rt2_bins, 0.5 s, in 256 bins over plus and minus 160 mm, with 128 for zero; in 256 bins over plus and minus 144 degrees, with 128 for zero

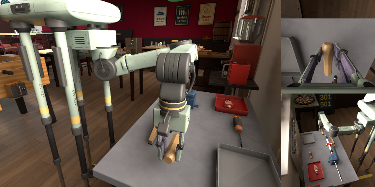R 625 -277 854, 2 3 -100, -100 1 -2, 32. Base. Camera 700 -639 1177, -39 85 -36, 91 41 -1

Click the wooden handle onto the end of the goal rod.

0 107 134 126 128 128 128 252 128 128 128
